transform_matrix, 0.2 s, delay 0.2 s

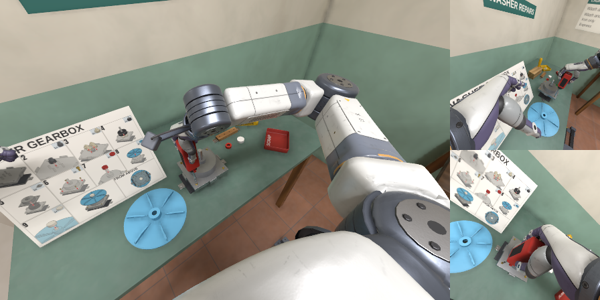R 448 -89 226, -1 1 -100, 98 18 0, 36, tips 16 21 124, 21 72 125, 4 72 125, -13 69 121, -28 68 109. L 477 279 329, -32 -66 -68, -87 49 -7, 96, tips 15 12 123, 21 -106 124, 4 -106 125, -13 -107 122, -28 -104 102. Base. Head -28 48. Camera 118 -37 596, 59 -31 -74, -47 -88 0
right matrix: -0.177 0.984 -0.007 0.448 0.984 0.177 0.013 -0.089 0.014 -0.005 -1.000 0.226; gripper: 0.036; thumb: 0.016 0.021 0.124; index: 0.021 0.072 0.125; middle: 0.004 0.072 0.125; ring: -0.013 0.069 0.121; little: -0.028 0.068 0.109
left matrix: -0.380 -0.867 -0.323 0.477 -0.564 0.494 -0.661 0.279 0.733 -0.069 -0.677 0.329; gripper: 0.096; thumb: 0.015 0.012 0.123; index: 0.021 -0.106 0.124; middle: 0.004 -0.106 0.125; ring: -0.013 -0.107 0.122; little: -0.028 -0.104 0.102
base: 0.000 0.000 0.000
head: -0.489 0.840

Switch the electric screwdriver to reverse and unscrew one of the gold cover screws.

right matrix: -0.178 0.984 -0.017 0.447 0.984 0.178 0.011 -0.090 0.014 -0.015 -1.000 0.220; gripper: 0.021; thumb: 0.018 0.055 0.112; index: 0.021 0.052 0.120; middle: 0.005 0.063 0.122; ring: -0.011 0.065 0.121
left matrix: -0.379 -0.867 -0.324 0.478 -0.565 0.494 -0.661 0.279 0.733 -0.067 -0.677 0.328
head: -0.487 0.840
